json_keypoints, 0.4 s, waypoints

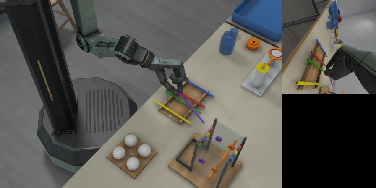R 421 -338 841, 34 -61 -72, 90 44 5, 0, tips 19 44 149, 22 67 151, 8 52 85, -13 49 76. Base. Camera 217 -1129 1903, 5 59 -80, 100 -9 -1
{"arm": {"points": [380.7, -265.0, 927.1, 411.9, -342.4, 840.4, 429.9, -333.7, 841.3], "thumb": [19.4, 44.3, 148.7], "index": [21.7, 66.6, 150.9], "middle": [7.9, 52.4, 84.9], "ring": [-13.3, 49.4, 75.5]}, "base": [0.0, 0.0, 0.000]}

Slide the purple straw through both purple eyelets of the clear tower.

{"arm": {"points": [505.0, -285.8, 941.5, 498.5, -370.0, 855.7, 518.5, -369.7, 856.3], "thumb": [19.3, 47.9, 147.4], "index": [21.8, 63.6, 150.0], "middle": [7.9, 52.3, 85.5], "ring": [-13.3, 49.0, 75.9]}, "base": [0.1, 0.0, 0.000]}
